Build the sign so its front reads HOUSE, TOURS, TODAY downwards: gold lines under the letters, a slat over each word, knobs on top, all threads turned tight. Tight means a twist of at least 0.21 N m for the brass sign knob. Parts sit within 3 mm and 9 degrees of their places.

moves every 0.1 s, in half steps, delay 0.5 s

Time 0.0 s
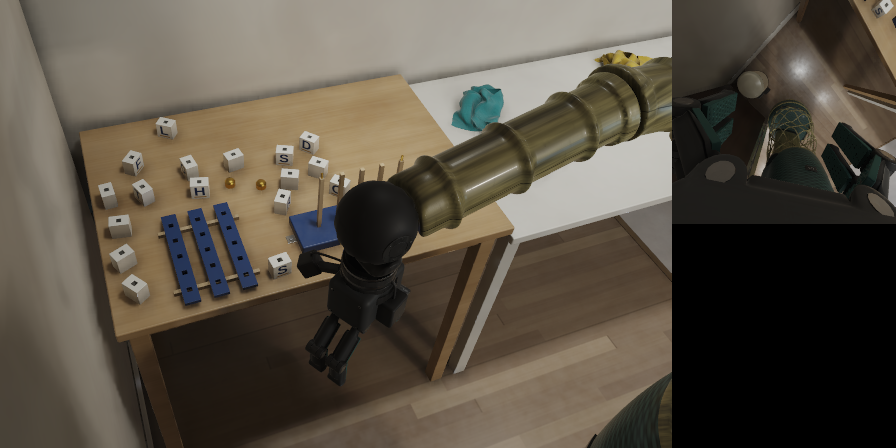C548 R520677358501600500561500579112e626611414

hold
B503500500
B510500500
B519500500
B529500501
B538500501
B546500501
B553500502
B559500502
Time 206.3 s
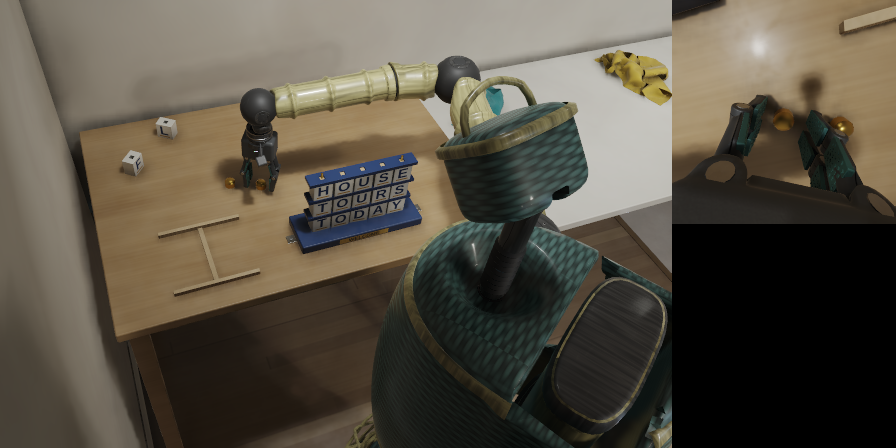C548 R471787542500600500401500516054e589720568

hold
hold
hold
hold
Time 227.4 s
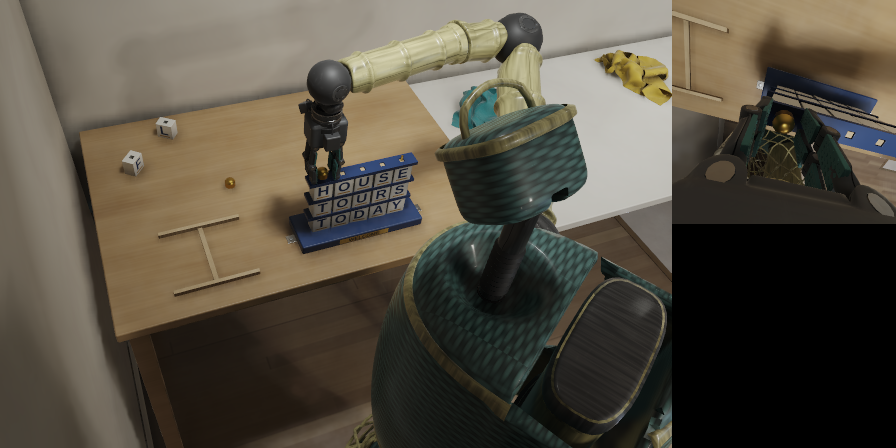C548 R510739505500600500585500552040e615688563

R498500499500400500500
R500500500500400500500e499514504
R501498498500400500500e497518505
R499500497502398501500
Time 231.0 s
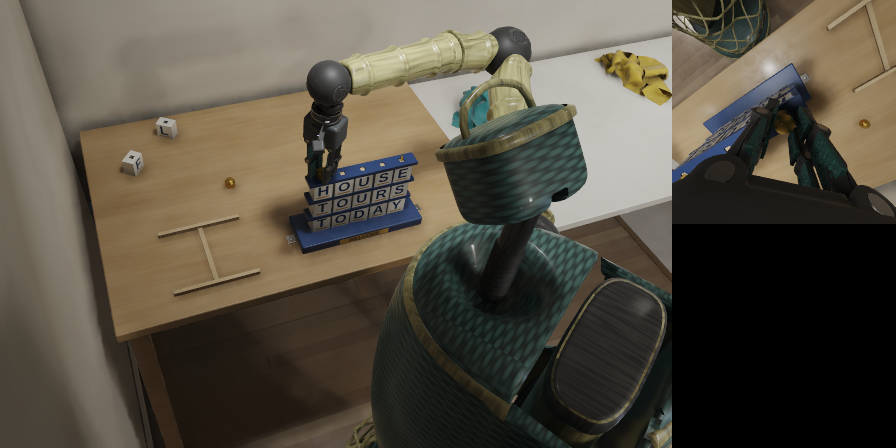C548 R510739505500600500429500570024e613696565

R500500500499602502500e505488496
R500500500499602502500
R500500500498602499500e505486496
R500500500498602499500
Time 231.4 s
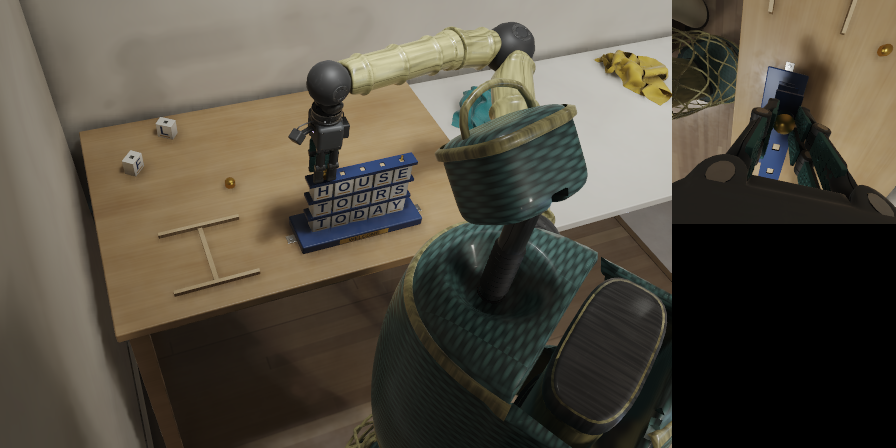C548 R510739505500600500488500599024e614693564

R500500500500602500500e504490498
R500500500500600500500
R500500500499600502500
R500500500500600500500e503486495
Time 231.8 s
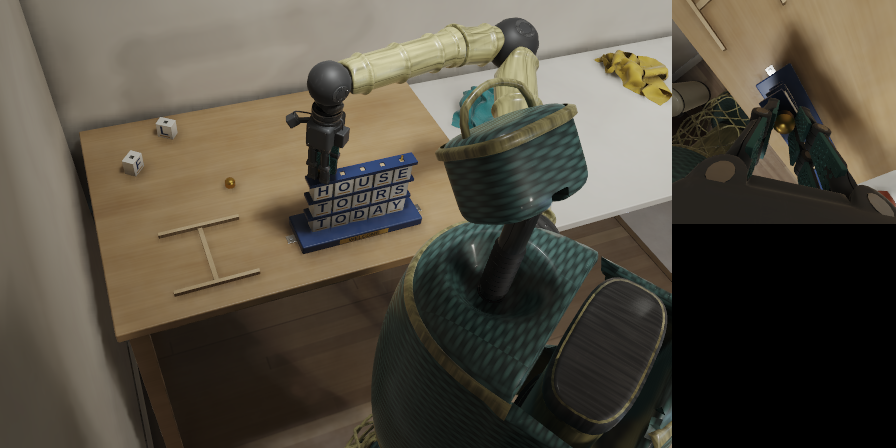C548 R510740505500600500561500579024e615690563

R500500500500602500500
R500500500500598500500e503486495
R500500500500566500500
R500500500500526500500
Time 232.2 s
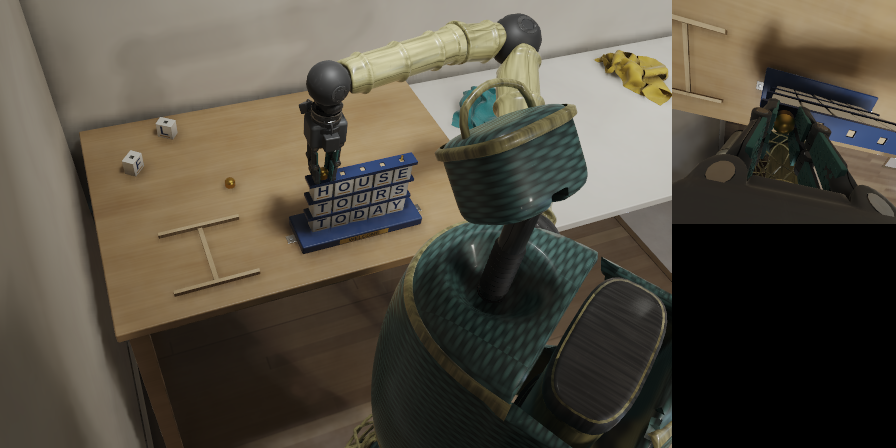C548 R510740505500600500600500504024e615686562

hold
hold
R500500500500456500516
R500500500500414500500e498516506
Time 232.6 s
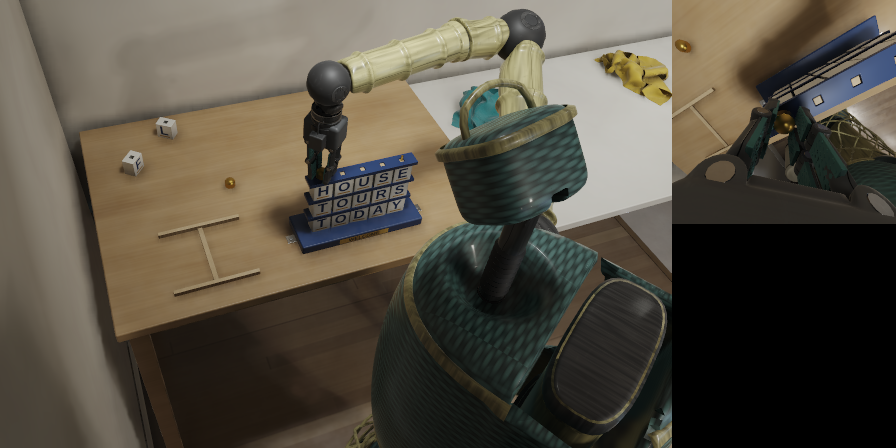C548 R510740505500600500586500448024e616684561

R500500500500400500500
R498500499500400500500e494518505
R499500497502398501500
R499500497502398501500e497518505
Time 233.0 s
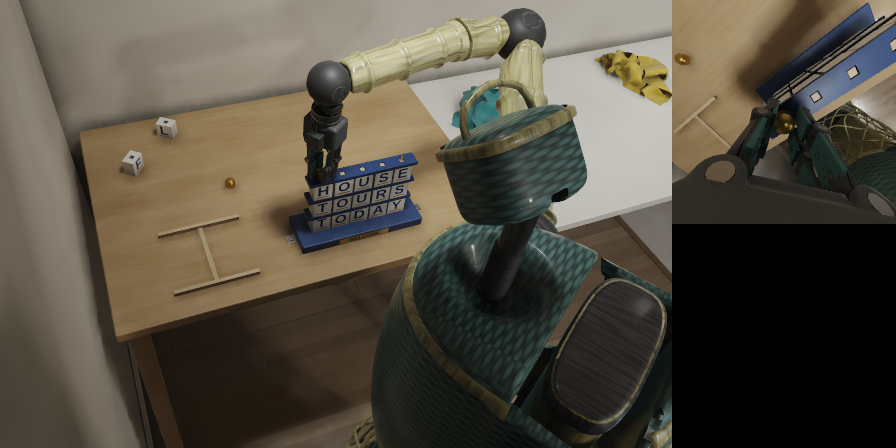C548 R510740505500600500595500469034e616684561

R498500499500398500500
R500500500501400498500e494516505
R500500500501400498500
R498500499500400500500e497516505
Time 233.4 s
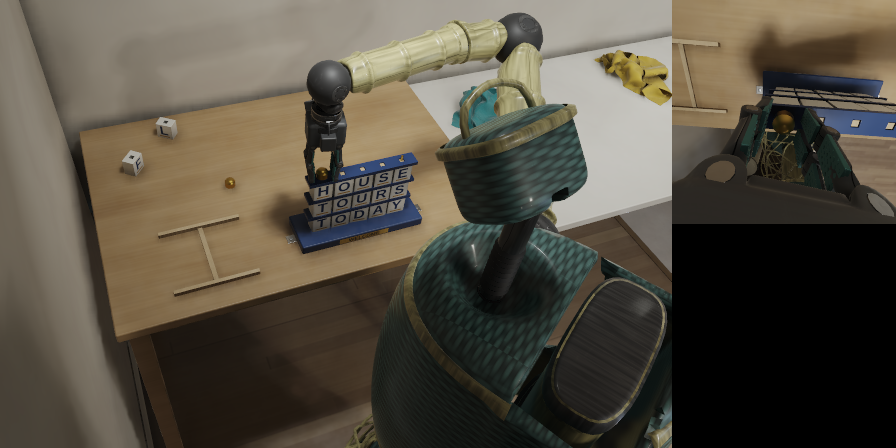C548 R510740505500600500594500535040e615687563

R499500497500400500500
R501500498500398500500e498514503
R500500500502398501500
R498500499502398501500e495516504
